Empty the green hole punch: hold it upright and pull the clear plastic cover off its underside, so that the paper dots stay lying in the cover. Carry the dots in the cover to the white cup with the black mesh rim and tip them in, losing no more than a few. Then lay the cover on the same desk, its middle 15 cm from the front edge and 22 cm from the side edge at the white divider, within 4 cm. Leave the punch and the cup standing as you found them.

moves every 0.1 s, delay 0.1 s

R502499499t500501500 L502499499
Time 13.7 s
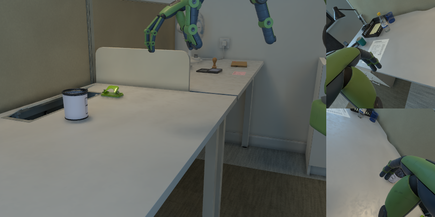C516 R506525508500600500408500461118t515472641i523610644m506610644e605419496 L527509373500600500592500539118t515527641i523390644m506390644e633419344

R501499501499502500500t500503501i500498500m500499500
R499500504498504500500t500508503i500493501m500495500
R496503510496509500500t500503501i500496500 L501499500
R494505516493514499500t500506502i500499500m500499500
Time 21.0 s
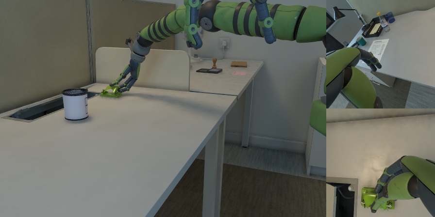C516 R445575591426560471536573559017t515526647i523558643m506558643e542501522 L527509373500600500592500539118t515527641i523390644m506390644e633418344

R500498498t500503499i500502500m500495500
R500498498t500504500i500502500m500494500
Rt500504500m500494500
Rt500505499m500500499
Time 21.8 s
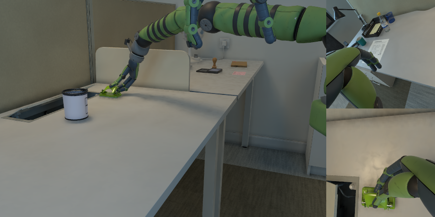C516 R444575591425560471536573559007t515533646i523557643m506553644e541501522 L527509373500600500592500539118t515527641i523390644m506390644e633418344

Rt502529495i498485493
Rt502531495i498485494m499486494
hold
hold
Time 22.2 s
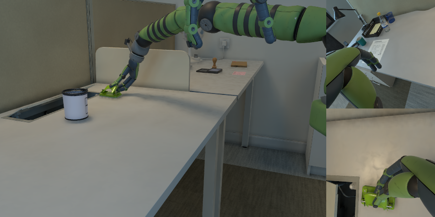C516 R444575591425560471535573559003t515534646i522554642m506551644e541501522 L527509373500600500592500539118t515527641i523390644m506390644e633418344

hold
hold
hold
R501494499
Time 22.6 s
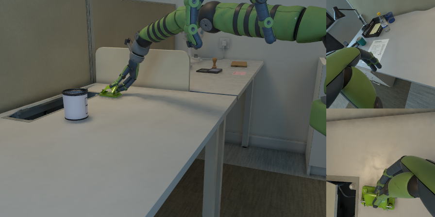C516 R444575591425560471535573558003t515534646i522554642m506551645e541501522 L527509373500600500592500539118t515527641i523390644m506390644e633418344

R502487498
R505477496
R508470494
R509469493
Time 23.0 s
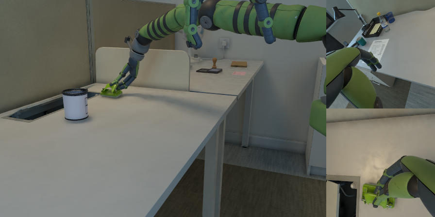C516 R445571590425560471536573559003t515534646i522553642m506551645e541494520 L527509373500600500592500539118t515527641i523390644m506390644e633418344

R508474493i499488495m499486493
R506484496
hold
hold
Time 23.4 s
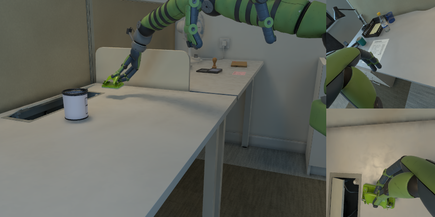C516 R447563588425560471536573559003t515534646i523553642m506551645e542486517 L527509373500600500592500539118t515527641i523390644m506390644e633418344

hold
hold
hold
hold
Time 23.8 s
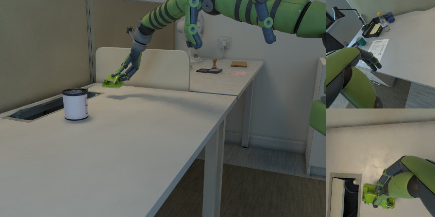C516 R447563588426560471536573559003t515534646i523553642m506551645e542486517 L527509373500600500592500539118t515527641i523390644m506390644e633418344

R503495493500497500500 L499502497503500501500t500498501i500501500m500501500
R505490484500494500500 L495504494506500502500t500491503i500506501m500503500
R507482471499488500500 L489509489512501503500t500496502i500505500m500505500
R510476459499484500500 L484512486517501504500t500496501i500506500m500507500
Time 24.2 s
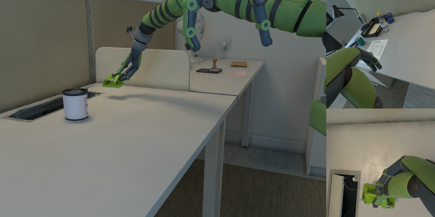C516 R448560583428560466532573561003t515534646i523553642m506551645e542481515 L525511372499600507592499539113t515521643i523395644m506393644e633419342

R512473452499480500500 L481515483520501505500t500493500i500509500m500511500
R513471448499479500500 L481515483521500506500t500492503i500511500m500512500
R513471448499478500500e511463483 L481516484522500508500t500490500i500504500m500505500
R513471447499478500500 L482516487522499509500t500492503i500503500m500501500
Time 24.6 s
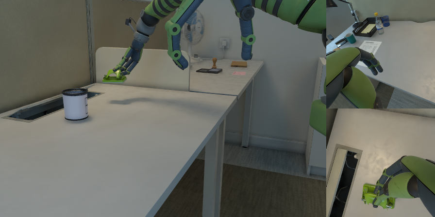C516 R453551564439560448516574566003t515534646i523553642m506551645e546465509 L517516368492595532593495537094t515514645i523405644m506405644e629422333

R512472447499479500500 L484516488521498510500t500506498m500502500
R513473446499479500500 L486515490520498510500t500505499i500504500m500504500
R513474446498479500500 L487514492520497510500t500501500m500504500
R513475445498479500500 L488515493520497510500t500491501i500501500m500501500
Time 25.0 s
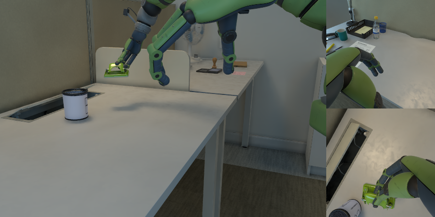C516 R458542544454559433498574567003t515534646i523553642m506551645e552453503 L511521366481582554592496538093t515516645i523408644m506408644e625427323

R512476445499479500500 L490514495520496510500t500482503i499508500m500505500
R512477444499479500500 L492514497520496510500t500498497i500501499m500501500
R512478443499480500500 L493512498521496509500t500498499i500502500m500502500
R513480443499480500500 L493512500521496509500t500505497i501497500m500498500
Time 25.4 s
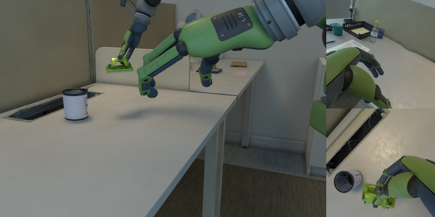C516 R463534523473558423481575563003t515534646i523553642m506551645e557444499 L506526365469563571591497542082t515508644i523411644m506410644e620434313

R513481442499481500500m500485492 L494512501521496508500i500498500
R513482442499481500500 L496512502521495507500
R513482441499481500500 L497511503521495507500
R513484440499481500500 L498510503521495506500e481529482
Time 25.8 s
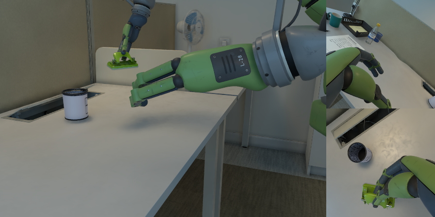C516 R469528502492557418467576556003t515534646i523553642m507551645e562438494 L503529367460540582589494546086t515509643i523409644m506409644e614444305

R513485440499481500500 L498510505522496506500e481531483
R513486441499481500500 L498509505522496506500e481534483
R513485440499482500500 L499509506522496505500
R513485440499482500500 L499508506521496505500
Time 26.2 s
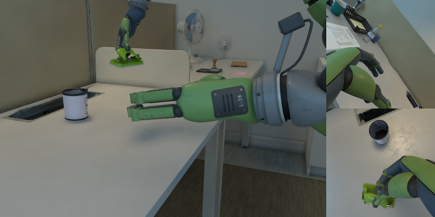C516 R474523480511556418455576546003t515534646i523553642m507551645e565433489 L502531369453514587587487548086t515509643i523409644m506409644e607456299

R513485439499482500500 L500508507521496505500
R513486440499482500500 L500509507522496505500
R513487439499482500500 L501508509522496505500
R513487439499481500500 L501508509522496504500
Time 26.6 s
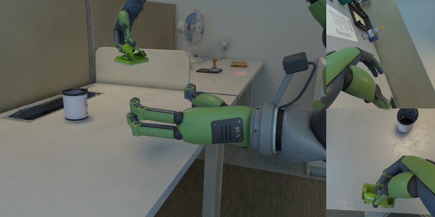C516 R479518458529556422445577534003t515534646i523553642m507551645e567431485 L501533372449488585585479548086t515509643i523409644m506409644e601470294

R513488438498481500500t504531495i498489496 L501507510522497504500
R513489438499481500500 L501507510522497504500
R514490438499482500500 L502507511522497504500
R514491438499482500500 L502506511522496505500
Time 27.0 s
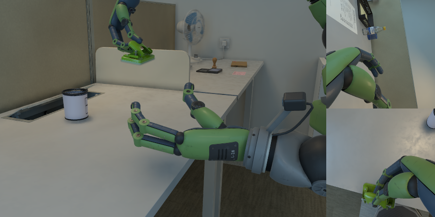C516 R485514436547555431439577519002t516535647i523553643m507551645e565431478 L501534375447463576585471545086t515509643i523409644m506409644e595486291

R514493438499481500500e488504473 L502506512521497505500e483547505
R513494437498481500500 L502506513521497505500e484547508
R514495436498481500500 L502506513521497506500e484548512
R514496437499481500500 L502506514522497506500
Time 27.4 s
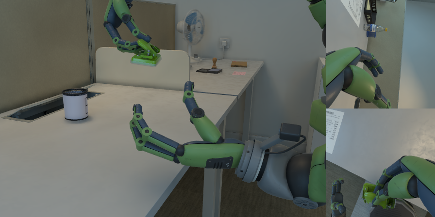C516 R490512414562554443436577503002t516535647i523554643m507551645e561432469 L501535378447441561585465539086t515509643i523409644m506409644e589503294

R515497437499481500500 L503505515521497507500
R513498441499483500500 L503504516521497507500
R511499452499486500500 L503505517521497508500
R508499467499490500500 L503505517521497508500
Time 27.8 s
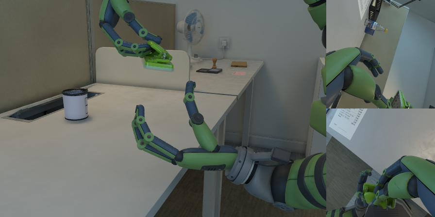C516 R495512394573553458437577489002t516535647i523554643m507551645e556437458 L502536383451423541587463533086t515509643i523409644m506409644e585521300

R505499483 L503504518520497509500
L503503518520496509500
L503503518520496509500
L503503517519497509500
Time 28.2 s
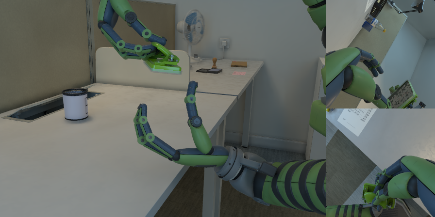C516 R496512390575553461438577485002t516535647i523554643m507551645e555438456 L503537388460410518590465528086t515509643i523409644m506409644e581536312

L502502513515498507500
L502501510510498505500
L502500505506499503500
hold
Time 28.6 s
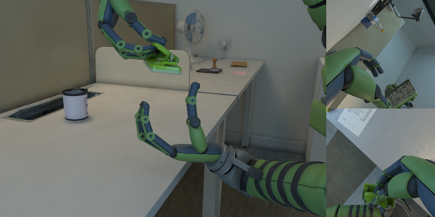C516 R496512390575553460438577485002t516535647i523554643m507551645e555438456 L504538391466406503591468525086t515509643i523409644m506409644e579544321

hold
hold
Rt502530494i498489496
hold
hold
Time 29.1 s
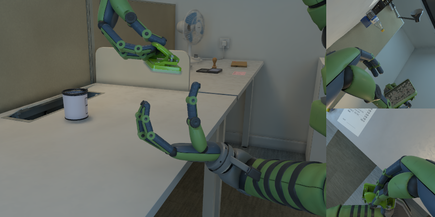C516 R496512390575553460438577485003t516534647i523553643m507551645e555438456 L504538391466406502592468524086t515509643i523409644m506409644e579544322

L502498499
hold
hold
hold
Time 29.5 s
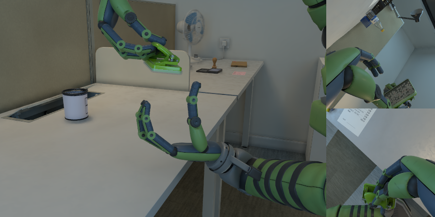C516 R496512390575553460438577485003t516534647i523553643m507551645e555438456 L504538391466406502592468524086t515509643i523409644m506409644e579544321

R501499500 L498493497500500502500
L494487494500500505500t500499500i500501500m500501500
L491479490500500508500t500497501i500503500
L490475489500501508500t500499500i500502500m500502500
R502499500 L493475490499501507500t500496501i500503500
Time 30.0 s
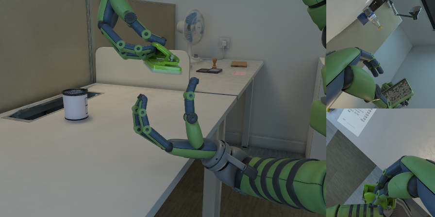C516 R496512390575553460438577485003t516534647i523553643m507551645e555438456 L502533389472404502593474524083t515508644i523410644m506410644e579541321

L497479494t500491503i500506500m500504500
L500483497500500502500t500499500i500501500m500501500
L501484499t500495501i500504500m500503500
L502486499500500501500t500503498i500499500m500501500
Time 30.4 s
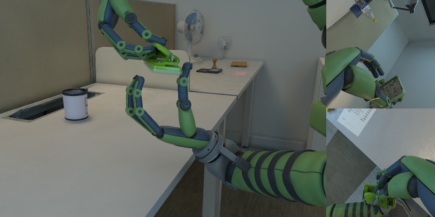C516 R496512390575553460438577485003t516534647i523553643m507551645e555438456 L501525387477403503595479524075t515503645i523414644m506412644e578537319

L502488500t500502499i500499500
L502492500
hold
hold
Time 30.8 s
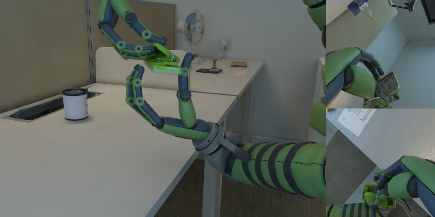C516 R496512390575553460438577485003t516534647i523553643m507551645e555438456 L501522387478403503595479524076t515505644i523413644m506413644e578535318

hold
Lt500495501i500506500m500506500
Li500510500m500510500
Lt500495501i500505500m500505500
Lt499500500i500505500m500505500
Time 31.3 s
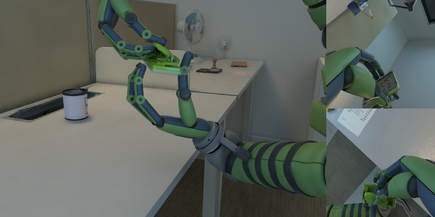C516 R496512390575553460438577485002t516535647i523553643m507551645e555438456 L501522387478403503595479524066t515501645i523420644m506420644e578535318

Lt500490502i500506499m500503499
Lt501478503i499513497m500507498
Lt502467504i498518496m500509497
Lt501470503i498519496m500510497
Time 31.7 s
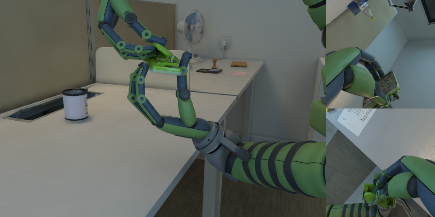C516 R496512390575553460438577485002t516535647i523554643m507551645e555438456 L501522387478403503595479524061t515497646i523421644m506421644e578535318

L501499499t501472502i499521495m500513497
Lt500476501i499522495
L501500499
L501501499
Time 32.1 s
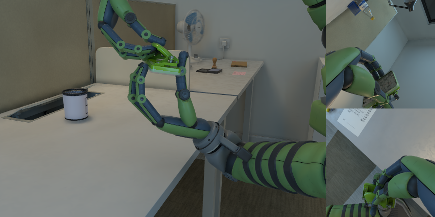C516 R496512390575553460438577485002t516535647i523554643m507551645e555438456 L501522387478403503595479524058t515493647i523421644m506421644e578535318

L500503500t501478501i498520495
L500505500m500512497
L500507500t501479501i498519496
Rt501529494i498489495m498483490 L500508499
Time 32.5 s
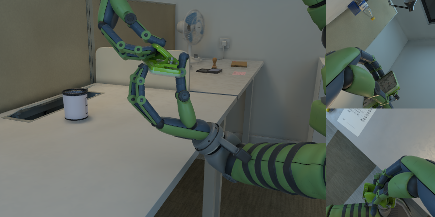C516 R496513390575553460438577486002t516536647i523554644m507552645e555438456 L501523387478402503595479524059t515495647i523421644m506421644e578536319

L500511499
L499516500t502480502i499518496m500511497
L499519500
Rm500485491 L499519500
